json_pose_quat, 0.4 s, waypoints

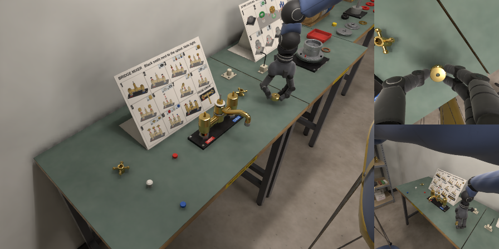R 460 -585 48, 1 0 -100, -86 -51 -1, 29, tips 0 -25 175, 15 26 177, -15 26 177. Camera 313 507 844, 34 -64 -69, -88 -47 0
{"arm": {"position": [0.460, -0.585, 0.048], "rotation": [0.002, -0.868, 0.496, -0.003], "gripper": 0.029, "thumb": [0.000, -0.025, 0.175], "index": [0.015, 0.026, 0.177], "middle": [-0.015, 0.026, 0.177]}}

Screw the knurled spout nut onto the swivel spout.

{"arm": {"position": [0.496, -0.525, 0.112], "rotation": [0.001, -0.943, 0.334, -0.001], "gripper": 0.014, "thumb": [0.000, -0.011, 0.171], "index": [0.015, 0.014, 0.174], "middle": [-0.015, 0.014, 0.174]}}
